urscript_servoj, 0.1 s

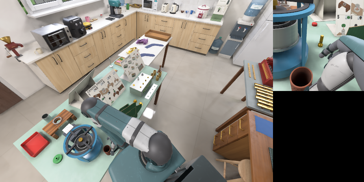R joints -26 82 136 -86 46, 326 169 138, 9 52 -85, 99 -15 0, 60, tips 15 -5 125, 15 98 125, 6 43 75. Torso joints 894. Base. Camera 5 131 1063, 55 -36 -76, -55 -84 0
servoj([-0.4553, 1.4318, 2.3809, -1.5016, 0.8013])
rq_move(94)
set_thumb([0.015, -0.005, 0.125])
set_index([0.015, 0.098, 0.125])
set_middle([0.006, 0.043, 0.075])
set_torso([0.894])
set_base([0.000, 0.000, 0.0000])

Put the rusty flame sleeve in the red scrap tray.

servoj([-0.4619, 1.4363, 2.3749, -1.4991, 0.8052])
rq_move(105)
set_thumb([0.015, -0.001, 0.125])
set_index([0.016, 0.093, 0.125])
set_base([0.000, 0.000, -0.0001])
